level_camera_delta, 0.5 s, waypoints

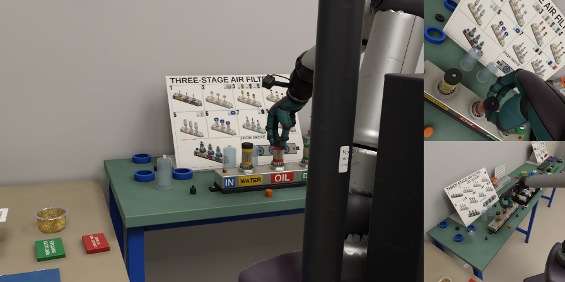R 183 290 1214, 0 100 -1, -37 1 93, 18, tips 14 30 124, 25 63 125, 5 63 125, -10 42 56, -22 42 51. Base. Camera 409, 0 23 97, 100 -2 0

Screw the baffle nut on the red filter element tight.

R500500499501599500486t506534484i496483493m500483492r499501499l501499500 B500499500
